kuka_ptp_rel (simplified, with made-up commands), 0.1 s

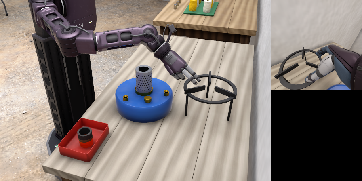R joints 83 19 -81 70 46 -54 101, 699 13 965, 28 57 -77, 89 -45 -1, 75, tips 13 -4 105, 20 83 105, 5 83 105, -8 34 54, -18 32 49. Torso joints 605. Base. Camera 1173 -723 1474, -59 58 -55, 72 70 -3

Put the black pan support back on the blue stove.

PTP_REL {A1 -0.06, A2 -2.42, A3 0.13, A4 -4.68, A5 0.99, A6 1.19, A7 -2.23}
GRIP(74.9)
SET_little({little_x -0.6, little_y 0.7, little_z 0.9})
